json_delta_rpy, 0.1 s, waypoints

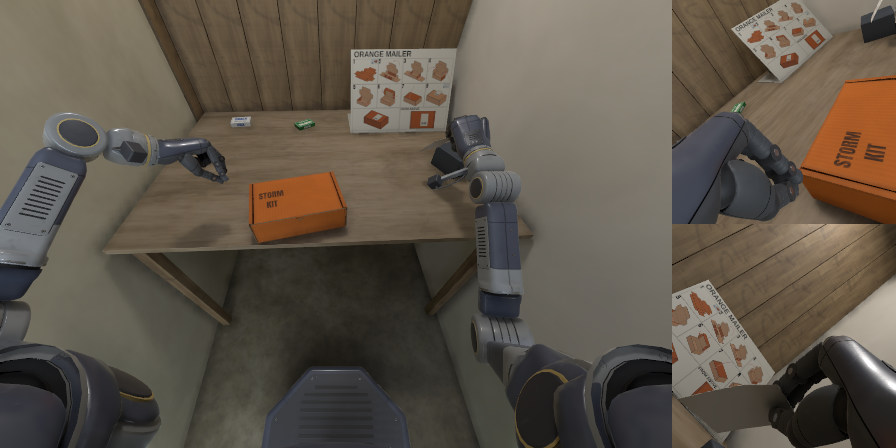R 692 -319 182, 84 -21 -50, 54 23 81, 0, tips 15 39 123, 24 50 125, 5 50 124, -10 43 56, -22 41 51. L 557 285 148, 10 -34 -93, -82 50 -28, 0, tips 14 -41 124, 24 -48 125, 6 -50 125, -10 -41 61, -21 -40 55. Base. Head 0 50. Camera 110 1 497, 64 0 -77, 0 -100 0

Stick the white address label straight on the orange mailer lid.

{"right": {"position": {"x": -27.7, "y": 97.3, "z": -0.5}, "rotation": {"roll": -0.3, "pitch": 0.6, "yaw": -2.2}, "thumb": {"thumb_x": 1.5, "thumb_y": 9.3, "thumb_z": -3.0}, "index": {"index_x": -1.7, "index_y": -4.5, "index_z": -2.2}, "middle": {"middle_x": -0.2, "middle_y": -5.1, "middle_z": -2.8}, "ring": {"ring_x": -0.1, "ring_y": 0.1, "ring_z": -0.2}, "little": {"little_x": 0.8, "little_y": -1.0, "little_z": 1.0}}, "left": {"position": {"x": 0.4, "y": -0.5, "z": -0.3}, "rotation": {"roll": 0.1, "pitch": 0.0, "yaw": 0.1}, "thumb": {"thumb_x": 0.5, "thumb_y": -3.3, "thumb_z": -1.0}, "index": {"index_x": 0.3, "index_y": -1.6, "index_z": -0.2}, "middle": {"middle_x": 0.1, "middle_y": 0.2, "middle_z": -0.2}, "ring": {"ring_x": -0.1, "ring_y": -0.1, "ring_z": -0.4}, "little": {"little_x": 0.6, "little_y": 0.0, "little_z": 0.1}}, "base": {"forward": 0.4, "left": 0.0, "turn_left": 0.0}, "head": {"pan": 0.6, "tilt": -0.3}}
